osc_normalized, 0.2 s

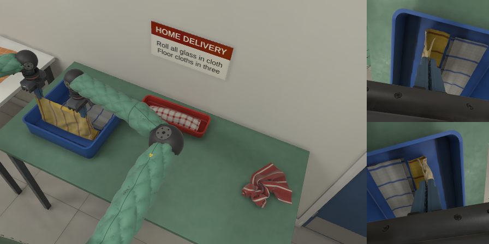R 722 270 1063, -4 -1 -100, -100 -7 4, 2. L 705 515 1062, -4 0 -100, 100 7 -4, 2. Camera 115 -472 2140, 58 24 -78, 47 -88 8

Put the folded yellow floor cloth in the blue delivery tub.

[-0.081, -0.006, -0.082, -0.001, 0.020, 0.000, 0.94, -0.082, -0.009, -0.085, -0.002, 0.017, -0.001, 0.94]
